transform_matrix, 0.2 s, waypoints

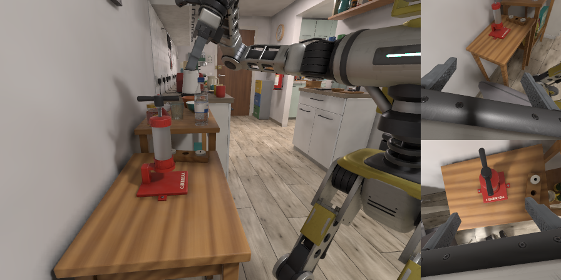R 396 -348 1116, 38 -14 -91, -34 -94 0, 110. L 349 227 1117, 29 -85 -45, -91 -10 -40, 110. Base. Camera 609 168 1100, -44 -83 -33, -88 47 0
right matrix: 0.858 -0.340 0.385 0.396 -0.311 -0.941 -0.137 -0.348 0.408 -0.002 -0.913 1.116; gripper: 0.110
left matrix: -0.292 -0.913 0.285 0.349 -0.522 -0.098 -0.847 0.227 0.801 -0.397 -0.448 1.117; gripper: 0.110
base: 0.000 0.000 0.000

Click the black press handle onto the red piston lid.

done
